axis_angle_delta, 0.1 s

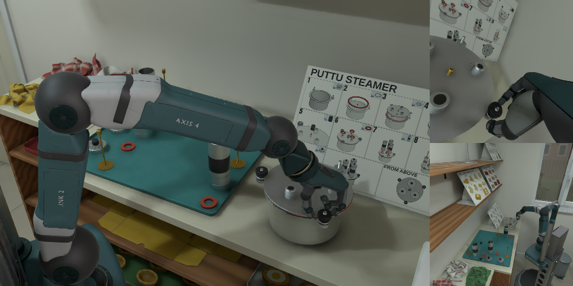R 556 -149 136, 0 0 -100, 95 -31 0, 20, tips 16 23 124, 15 73 125, 7 43 74. Base. Camera 60 -690 781, 35 75 -56, 90 -43 -2

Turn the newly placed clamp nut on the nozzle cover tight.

position: -1.0 -1.2 -0.1; rotation: 0.00 0.00 -1.00 1.5; gripper: 1.9; thumb: 0.1 0.0 0.0; index: 0.0 -0.2 0.0; middle: 0.0 0.0 0.0
base: 0.0 0.0 0.0
